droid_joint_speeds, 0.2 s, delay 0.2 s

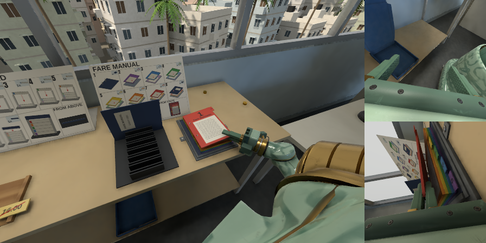R joints -24 13 44 113 -83 60 -12, 367 -435 858, 94 32 -8, -6 -10 -99, 5. L joints 4 38 -19 73 131 -71 88, 361 246 615, 21 -85 -48, -97 -25 1, 110. Torso joints 263. Base. Head -37 43. Camera 163 -50 1303, 58 -44 -69, -61 -80 0

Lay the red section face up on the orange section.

[0.00, 0.00, 0.00, 0.00, 0.00, 0.00, 0.00, 0.80, 0.00, 0.00, 0.00, 0.00, 0.00, 0.00, 0.00, 0.00, 0.000, 0.000, 0.000, 0.00, 0.00, 0.00]
